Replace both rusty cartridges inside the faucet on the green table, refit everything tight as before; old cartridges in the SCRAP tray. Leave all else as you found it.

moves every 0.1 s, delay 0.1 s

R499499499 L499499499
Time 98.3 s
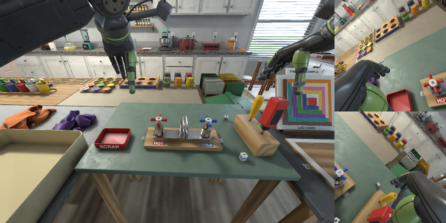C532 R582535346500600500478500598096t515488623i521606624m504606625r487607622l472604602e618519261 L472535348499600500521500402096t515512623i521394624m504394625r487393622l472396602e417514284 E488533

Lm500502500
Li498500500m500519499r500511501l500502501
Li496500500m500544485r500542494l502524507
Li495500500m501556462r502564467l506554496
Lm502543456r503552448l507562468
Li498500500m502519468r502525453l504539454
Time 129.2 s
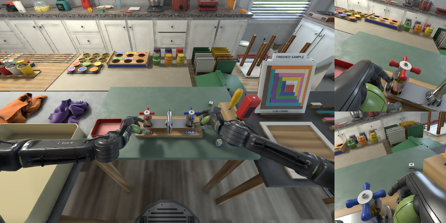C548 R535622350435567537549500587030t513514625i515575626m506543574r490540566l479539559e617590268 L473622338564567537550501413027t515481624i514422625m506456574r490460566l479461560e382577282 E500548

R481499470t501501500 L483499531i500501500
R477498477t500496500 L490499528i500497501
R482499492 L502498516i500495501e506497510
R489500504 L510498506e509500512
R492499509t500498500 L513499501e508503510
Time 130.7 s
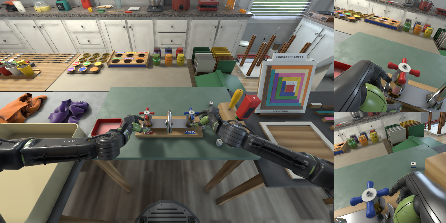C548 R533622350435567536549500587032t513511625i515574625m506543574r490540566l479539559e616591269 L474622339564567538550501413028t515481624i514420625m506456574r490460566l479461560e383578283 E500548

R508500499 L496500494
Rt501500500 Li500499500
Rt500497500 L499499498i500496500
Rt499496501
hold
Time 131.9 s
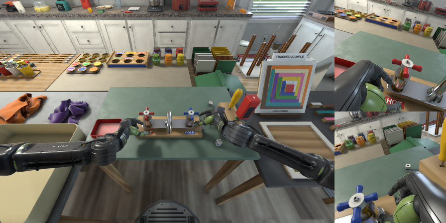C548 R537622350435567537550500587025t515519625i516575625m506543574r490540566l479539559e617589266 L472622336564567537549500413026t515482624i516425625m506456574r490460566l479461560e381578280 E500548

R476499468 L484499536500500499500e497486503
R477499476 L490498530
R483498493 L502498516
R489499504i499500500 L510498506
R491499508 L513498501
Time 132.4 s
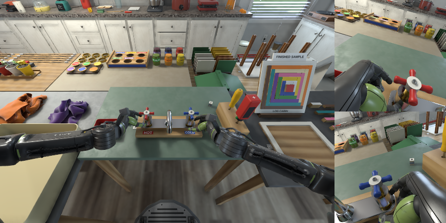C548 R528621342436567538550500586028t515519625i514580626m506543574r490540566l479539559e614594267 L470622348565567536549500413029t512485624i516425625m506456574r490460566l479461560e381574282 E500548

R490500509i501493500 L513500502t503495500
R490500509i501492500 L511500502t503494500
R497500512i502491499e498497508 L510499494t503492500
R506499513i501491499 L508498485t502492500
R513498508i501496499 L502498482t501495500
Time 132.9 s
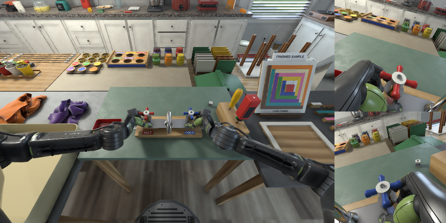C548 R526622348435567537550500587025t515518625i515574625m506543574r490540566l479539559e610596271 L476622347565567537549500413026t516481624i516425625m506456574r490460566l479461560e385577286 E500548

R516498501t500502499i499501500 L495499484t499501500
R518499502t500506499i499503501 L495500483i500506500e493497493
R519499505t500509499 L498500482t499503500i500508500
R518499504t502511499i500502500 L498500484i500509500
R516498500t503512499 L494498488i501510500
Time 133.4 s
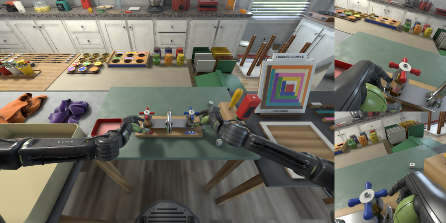C548 R534621351435567536549500587031t512513624i515575626m506543574r490540566l479539559e615591269 L474621339565566537550500413028t515481625i514421625m506456574r490460566l479461560e383577283 E500548

R516491495t503509499 L488491490
R516481489501499500500t501501500 L482482492500501501500i501500500
R511472478503491497500t500497500 L478474501500506505500i500497500
R504468470504483492500t500495501 L477470514501513509500
R496468470506474488500 L484470522502522515500
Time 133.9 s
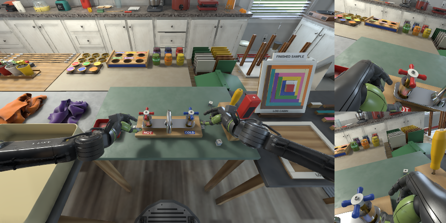C548 R541613343435568533541496591023t515521624i515575625m506543574r490540566l479539559e623582261 L465613337563570533544503410025t515482625i515426625m506456574r490460566l479461560e375570275 E500548

R489470474508467486500 L493471523502529520500i500499500e496462502
R486474481509466486500 L504476519503530522500
R485477487509467486500 L513480514504530522500
R484479492509467486500 L519485509503530521500
R482481496508466486500 L522487505503529521500
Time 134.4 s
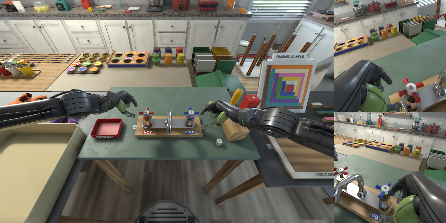C548 R534599331444583507480478595026t515518624i515575625m506543574r490540566l479539559e628566258 L465602346543590508488515402026t515482625i515425625m506456574r490460566l479461560e375552277 E500548

R481482499509465485500 L524489503503530522500
R479482501509464485500e483496540 L525491501503531523500
R479483505509464484500 L521493499503528520500
R479484509510464484500 L514496498502522516500
R479487515510464485500 L507498498501514510500e515489511
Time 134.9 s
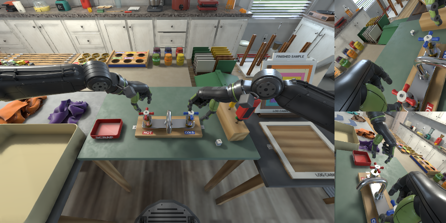C548 R525591332472596493420481557026t515518624i515575625m506543574r490540566l479539559e620563277 L475598347506600499435504424026t515482625i515425625m506456574r490460566l479461560e388538293 E500548

R481488522510464485500
R485491526508469486500
R490494526506477489500
R496497519505486493500
R500499507
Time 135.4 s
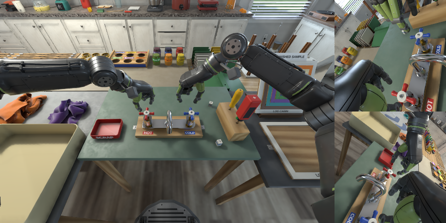C548 R518586345499600499400499504026t515518624i515575625m506543574r490540566l479539559e599560301 L477598347500600500429500430026t515482625i515425625m506456574r490460566l479461560e392535295 E500548

R502499500501499500500
hold
Lt500498500i500501500
L500505499t500496499i500504499
L499513499501500501500t501487498i501512498m500500498r500500498l500500498
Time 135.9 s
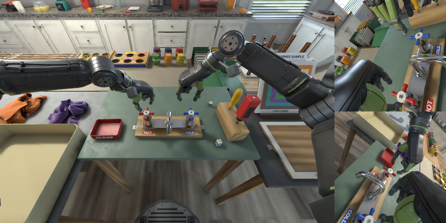C548 R518586347499600500400499501026t515518624i515575625m506543574r490540566l479539559e597559302 L476598347501600500429500430025t515481625i515425625m506456574r490460566l479461560e392535295 E500548

L499517498t500495499i500505499m500500499r501500500l500500499
R500499499 L500517498t500488498i501511498m500500497r500500498l500499498
L500517499t499506501i499495501m500500501r500500501l501500501
L500517499
L500512499l500500501
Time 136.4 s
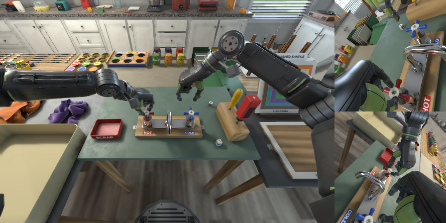C548 R518586347500600500400500501026t515518624i515575625m506543574r490540566l479539559e597559302 L476608347500600500429500430013t515473623i516433624m507457573r490460565l479461559e392540296 E500548

Li500497501
hold
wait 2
Lt500498500i499502500
Lt500494500i499506500
L500499499499500500500i500506500
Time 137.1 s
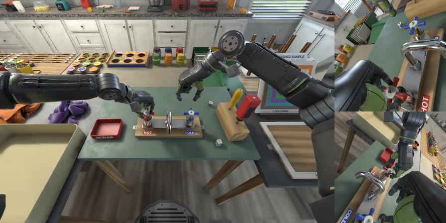C548 R518586347500600500400500501026t515518624i515575625m506543574r490540566l479539559e597559302 L476610346500600500429500430020t515478624i515429626m507456574r490460566l478461559e392541297 E500548

Li500507499
L500499499t500496500i501507499
Li500504500
Li500503499
Lt501490497i501510497m500500498r500500498l501500499
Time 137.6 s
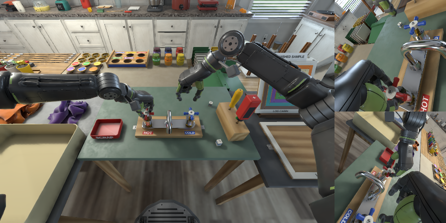C548 R518586347499600500400499501026t515518624i515575625m506543574r490540566l479539559e597559302 L476610346500600500429500430012t515473625i515435626m507456574r490460566l478461559e393541297 E500548

Lt502484495i503517494m500500497r500500497l501500497
Lt502482494i503518494m500500497
Li503519494m500500497r500500497
Lt501486496i502516495m500500497r500500497l501500498
Lt500491498i501510497m500500497l501499498
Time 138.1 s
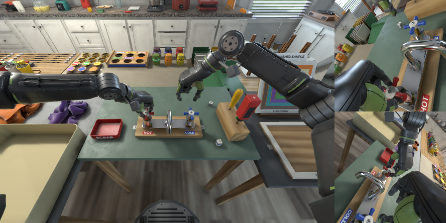C548 R518586347500600500400499501026t515518624i515575625m506543574r490540566l479539559e597559302 L476610346500600499429499430010t515471624i515436625m507456570r490460562l479461556e393541297 E500548

L500497499t500493499i501508498m500500497r500500497l500499498
L500494499m500500497l500500498
L500494499t501492498m500500497r500499497l500500498
L500495498m500500497l500499498
L500496499
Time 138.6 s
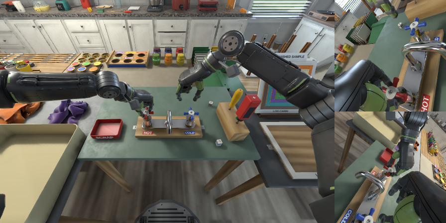C548 R518586347500600500400500501026t515518624i515575625m506543574r490540566l479539559e597559302 L476609346500600499429499430011t515472624i515436625m507456566r490460558l479460553e392541296 E500548

Lm500499498r500499499l500499499
L501497499
hold
Lt500492498r499499499
L500499499
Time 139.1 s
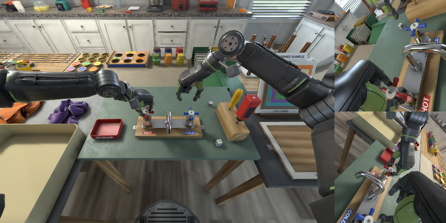C548 R518586347500600500400500501026t515518624i515575625m506543574r490540566l479539559e597559302 L476608346500600499429499430012t515472624i515436625m507455563r490458557l478459552e392540296 E500548

hold
hold
hold
Rt500504500i500496500 L500490498
Rt500509499i501493499m500500499 L500481498e499490497
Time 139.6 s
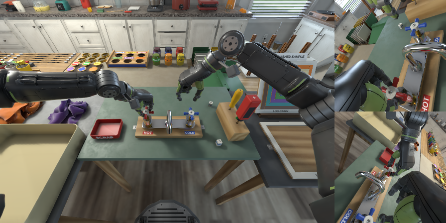C548 R518586347500600500400500501026t515518624i515575625m506543574r490540566l479539559e597559302 L476608346500600499429499430012t515472624i515436625m507455563r490458556l478459552e392540296 E500548

Rt500504500i500497500m500500501 L500476499t501490497i502510497r500499499l500500499e500487497
R498499498t500511498i501491499m500500499r500500499l500501499 L498478501t501488497i502512497e500489497
R487500499t500499500i500502500m500500501r499500500l500501500 L488482509t501486496i502514496
R473502500t500508499i500492499m500500499r500500499l500501499e481497512 L477487517t501485496i502516495
R457505501500500499500t499494501i499504501m500500501r500500501l500500501e470497517 L469493523t501483495i502517494
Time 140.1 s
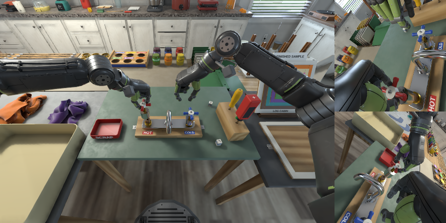C548 R514587347499600500400499501014t515527624i516569625m506543574r490540565l479539559e595559304 L472597349499600500429499430011t515472624i515436625m507455563r490457556l478459551e391535294 E500548

R447508501e462500519 L465498526t501482495i503518494
R444513501e459504517 L464502527
R446517500e459504514 L466502527501500500500t502482495
R451525500e459510511 L466502527
R459531500e464514507 L467503526501500500500
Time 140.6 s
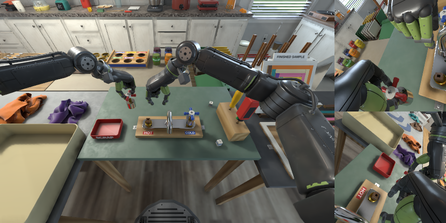C548 R486594348500600499400500501020t514522624i515571625m506543575r490540566l478539560e576559312 L454598365500600500429500430011t515472624i515437625m507455563r490457556l478459551e388540291 E500548

R474532499e478516502 L471503523
R488528499e488515500 L476503519
R497516499e495511499 L488501510
R501504498
hold
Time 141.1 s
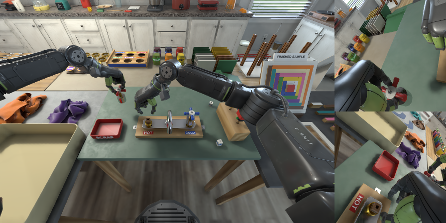C548 R475608348500600500400500501020t514522624i515571625m506543575r490540566l478539560e565566314 L442600375500600500429500430011t515472624i515437625m507455563r490457556l478459551e388544292 E500548

hold
L500498499
hold
hold
hold
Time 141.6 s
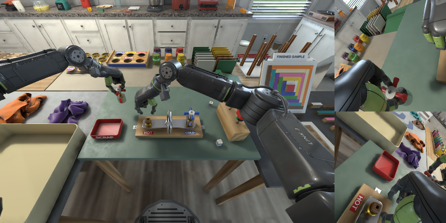C548 R476608348500600500400500501020t514522624i515571625m506543575r490540566l478539560e565566314 L442600375500600500429500430011t515472624i515437625m507455563r490457556l478459551e388544293 E500548

R501508498500499500500
R501517497500498500500
R501519498501498500500
R502518499
R502517498
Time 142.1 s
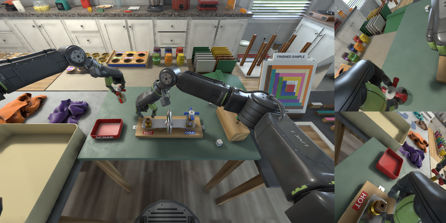C548 R475615348500600500400500499020t514522624i515571625m506543575r490540566l478539560e565570313 L442600375500600500429500430011t515472624i515437625m507455563r490457556l478459551e388544293 E500548

R501516498500500500500
R501509499
R501502499
hold
hold
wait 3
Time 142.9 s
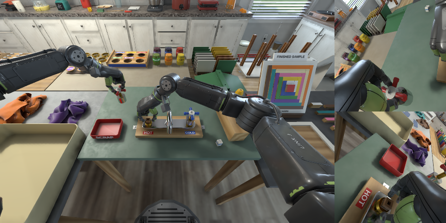C548 R476621347500600500400500499020t514522624i515571625m506543575r490540566l478539560e564573312 L442600375500600500429500430011t515472624i515437625m507455563r490457556l478459551e388544293 E500548

R502498498
hold
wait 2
Rt501506500i500495500
R500499499
Ri500494500
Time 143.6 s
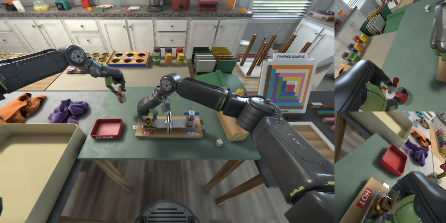C548 R476621347500600500400500499019t515523624i515571626m506543575r490540566l478539560e565573312 L442600375500600500429500430011t515472624i515437625m507455563r490457556l478459551e388544293 E500548

Rt500505500i500494500
Rt500504500i500494500
Rt500504500i501494500
Rt500504500
Rt500504500i500499499
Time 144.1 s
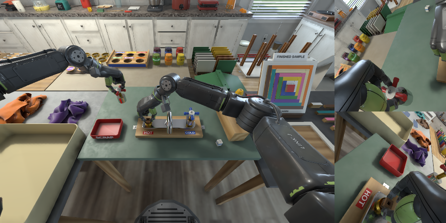C548 R476621347500600500400500499007t515531624i515563626m506543574r490540566l478539560e565573312 L442600375500600500429500430011t515472624i515437625m507455563r490457556l478459551e388544293 E500548

Rt500506498i501491497m500500499r500500499
Rt501518493i503479492m500500497r500500497l501500498
Rt503529487i506468485
Rt504531486i507467484m500500497r500500497l501500497
Rm500500497r500500497l501500497
Rm500500497
Rm500500497r500500497l500500498
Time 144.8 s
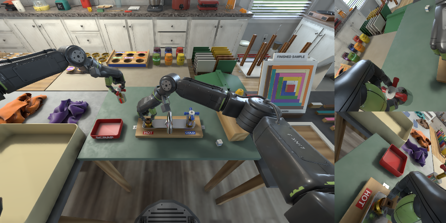C548 R476621347500600500400500499003t515533624i516560625m506544570r490540562l479539556e565573312 L442600375500600500429500430011t515472624i515437625m507455563r490457556l478459551e388544293 E500548

R501497499m500500497r500500497l500500498
R501495499
R501493499m500500497r500501497l500501498
R501492499
R501493499500500501500m500500497l500501498
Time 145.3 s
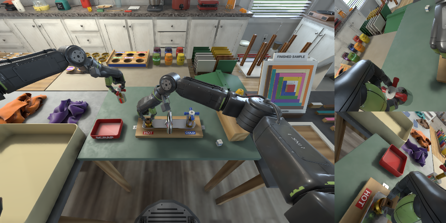C548 R476620347500600500400500499003t515533624i516560625m507544566r491541558l479540553e565573312 L442600375500600500429500430011t515472624i515437625m507455563r490457556l478459551e388544292 E500548

hold
Rm500501498r499501499l500501499
hold
Rt503528488i506471486m500501499l500501499
Rt502523491i504475490r500501499
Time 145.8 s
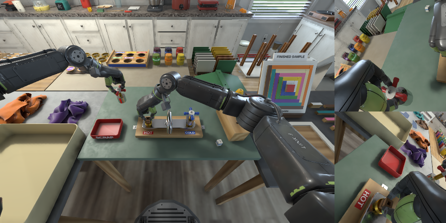C548 R476619347500600500400500499004t515533624i516560625m507545563r490542557l478541552e565573312 L442600375500600500429500430011t515472624i515437625m507455563r490457556l478459551e388544293 E500548

R501498498t502519493i504479492
R501493498t502517494i503481493
R500488498500501500500t502514495i499483493
R491486498500506502500t503513496i499484494
R480488497501511503500t503512496i500485495e491493503
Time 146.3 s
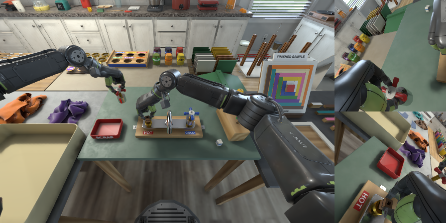C548 R475616347499600500400499501005t514533624i516560626m507545563r490543556l478542551e565572313 L442600375500600500429500430011t515472624i515437625m507455563r490457556l478459551e388544293 E500548

R465494496502515504500i502487495e482494503
R453500495503517505500t503512497i502488496e473498502
R448504494503518506500
R446506494502519506500t502511497
R447508494502519506500
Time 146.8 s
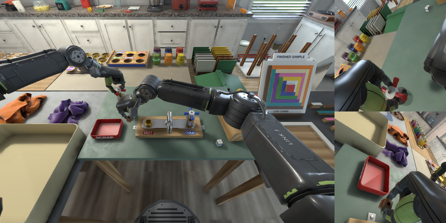C548 R451615346491600504405490530006t516532624i516560625m507545563r490543556l478542551e554570314 L442600375500600500429500430011t515472624i515437625m507455563r490457556l478459551e388544293 E500548

R450509494503518506500i502489496
R460507495503517506500
R472505496503514505500t500512496
R486502497502509503500
hold
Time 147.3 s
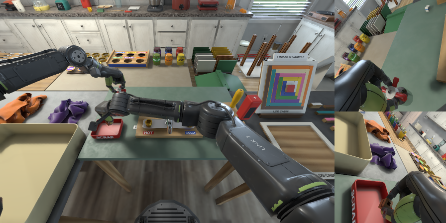C548 R429619344484598511420480556005t516532624i516560625m507545563r490543556l478542551e533575310 L442600375500600500429500430011t515472624i515437625m507455563r490457556l478459551e389544293 E500548

hold
hold
R501499499
hold
R501504499
R501512499500499501500
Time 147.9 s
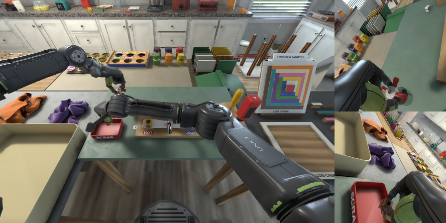C548 R429619344484598512421480557005t516532624i516560625m507545563r490543556l478542551e532575309 L442600375500600500429500430011t515472624i515437625m507455563r490457556l478459551e389544293 E500548

R502518499
R502518499e498507497
R501514499
R501509498
R501506498
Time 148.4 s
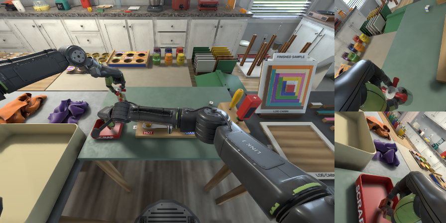C548 R429628344483598512420479557005t516532624i516560625m507545563r490543556l478542551e531579308 L442600375500600500429500430011t515472624i515437625m507455563r490457556l478459551e388544293 E500548

hold
hold
hold
Rt501505499i501494499
Rt500499500i500499500
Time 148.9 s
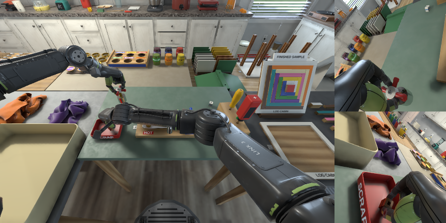C548 R429630344483598512420479557005t516532624i516561625m507545563r490543556l478542551e531580308 L442600375500600500429500430011t515472624i515437625m507455563r490457556l478459551e389544293 E500548

Rt500498500i500502500
Rt500496500i500504500
Rt500491500i500510499m500500502r500499502l500499501
Rm500501504r500497503l501497503
Rt499495500i499506500m500498507r500498506l501498505
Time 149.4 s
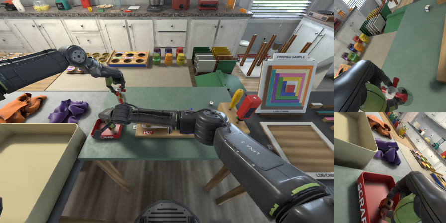C548 R429630344483598512420479557012t516528624i516566626m507545563r490542556l478542551e531580308 L442600375500600500429500430011t515472624i515437625m507455563r490457556l478459551e389544293 E500548

Rm500498508r500499504
Rm500499507r500500503l500500502
Rr500500502l500500502
R501493499r500500502
R501483499r500500502
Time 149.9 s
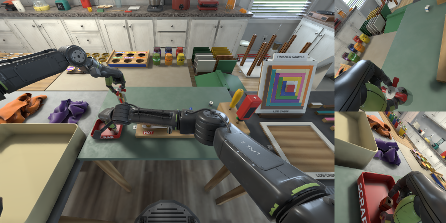C548 R429630344483598512420479557020t515523624i515572626m507544573r490540562l478539556e531580308 L442600375500600500429500430011t515472624i515437625m507455563r490457556l478459551e389544293 E500548

R504476500500502499500r500500502l500500502
R510474502500507498500r500500502
R522478506500511496500r500500502
R537482512500515494500l501500501
R548487516499517493500e522487509
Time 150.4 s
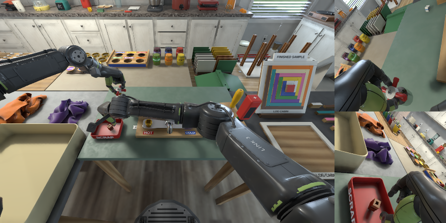C548 R434619346487598513425482564020t515523624i515572626m507544574r490540565l478539559e534575310 L442600375500600500429500430011t515472624i515437625m507455563r490457556l478459551e389544293 E500548

R552490517499517493500e525487508
R554492518499516493500e526490506
R554494518499516493500e526493504
R554495518499515494500e526494503
R553495518499514494500e525493502
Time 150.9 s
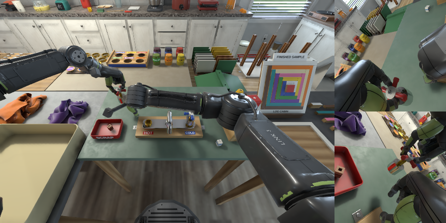C548 R462615356504599513448491585020t515523624i515572626m507544574r490540566l479539559e549570314 L442600375500600500429500430011t515472624i515437625m507455563r490457556l478459551e388544293 E500548

R554495519499514494500e524493501
R555496519499515494500e524493500
R555497519499515494500e522494499
R554498518499514494500e521496498
R553498518499514494500e518496498
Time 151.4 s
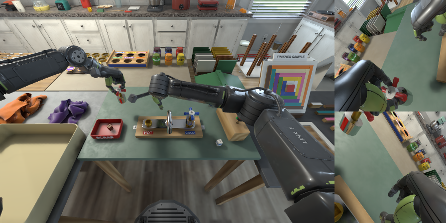C548 R492613366518598508473497596020t515523624i515572626m507544574r490540566l479539559e564566314 L442600375500600500429500430011t515472624i515437625m507455563r490457556l478459551e388544293 E500548

R553499519499514494500e518495497
R555499520499515494500e516494497
R555500519499515494500
R554501518500515493500
R554502518500515493500
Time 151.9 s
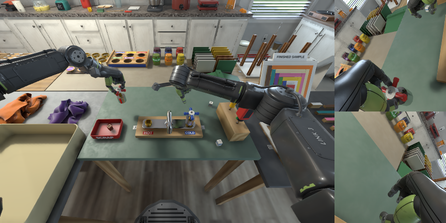C548 R522613377529596499500501600020t515523624i515572626m507544574r490540566l479539559e574564312 L442600375500600500429500430011t515472624i515437625m507455563r490457556l478459551e388544293 E500548

R553504519499516494500
R551506518499517493500e496499501
R545508515500516493500e490500504
R533509512500515494500e484503504
R520509507500511495500
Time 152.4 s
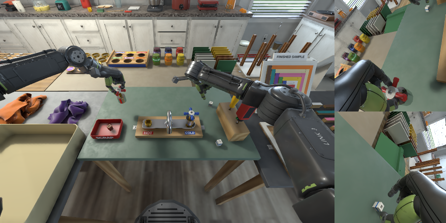C548 R551616387539591486531501595020t515523624i515572626m507544574r490540566l479539559e575564312 L441600375500600500429500430011t515472624i515437625m507455563r490457556l478459551e388544292 E500548

R508504502500505497500
hold
hold
hold
hold
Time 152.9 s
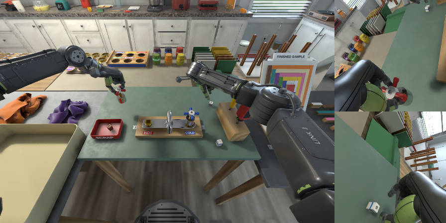C548 R556619389542589481541500591020t515523624i515572626m507544574r490540566l479539559e571564313 L441600375500600500429500430011t515472624i515437625m507455563r490457556l478459551e388544292 E500548

hold
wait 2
R503508497
R506517496500499501500
R507520495
R508517495
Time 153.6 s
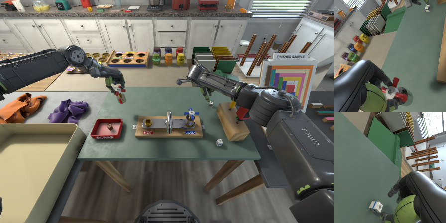C548 R557623388541589482540500592020t515523624i515572626m507544574r490540566l479539559e572567312 L441600375500600500429500430011t515472624i515437625m507455563r490457556l478459551e388544292 E500548

R508516496
R508514496
R506508496
R503502498
hold
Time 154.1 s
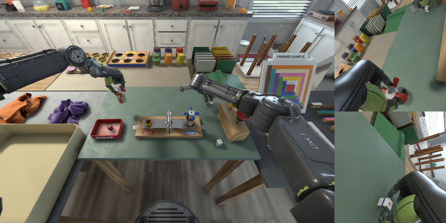C548 R560631387541589482540500592020t515523624i515572626m507544574r490540566l479539559e574571311 L441600375500600500429500430011t515472624i515437625m507455563r490457556l478459551e388544292 E500548

hold
Rt500504501i500494500
R501498498501499499500
Rt500504500i500494500
R501498499500500500500t500506500i500494500
